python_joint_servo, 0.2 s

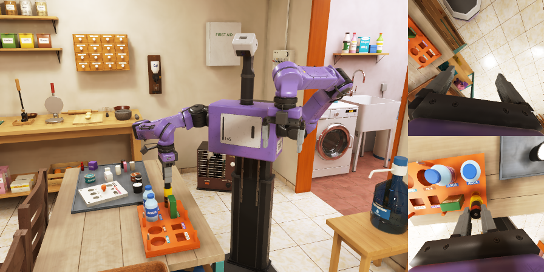R joints 69 55 117 116 36 132 53, 444 -206 995, -2 -1 -100, -68 -73 2, 24. L joints 152 33 38 80 -4 -115 62, 519 273 1231, 0 0 -100, 0 100 0, 94. Torso joints 767. Base. Camera 1445 456 1534, -86 -42 -29, -44 90 0
right.servo_j([1.208, 0.952, 2.037, 2.033, 0.627, 2.302, 0.933])
right.gripper.move(0.024)
left.servo_j([2.659, 0.580, 0.659, 1.388, -0.067, -2.010, 1.083])
left.gripper.move(0.094)
torso.move(0.767)
base.move(0.000, 0.000, 0.000)

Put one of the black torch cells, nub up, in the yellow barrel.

right.servo_j([1.166, 0.962, 2.045, 2.053, 0.617, 2.261, 0.959])
right.gripper.move(0.019)
left.servo_j([2.658, 0.579, 0.659, 1.386, -0.067, -2.010, 1.083])
